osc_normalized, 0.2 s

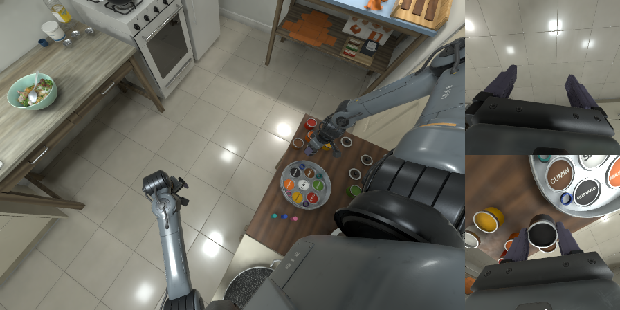R 165 -563 91, 0 0 -100, 19 98 0, 53. L 462 33 124, 0 0 -100, 0 100 0, 94. Base. Camera 199 -40 916, 25 -26 -93, -72 -69 0

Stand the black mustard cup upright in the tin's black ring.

[-0.050, 0.291, 0.026, 0.000, 0.000, 0.000, 0.00, 0.000, 0.000, 0.000, 0.000, 0.000, 0.000, -1.00, 0.000, 0.000, 0.000]
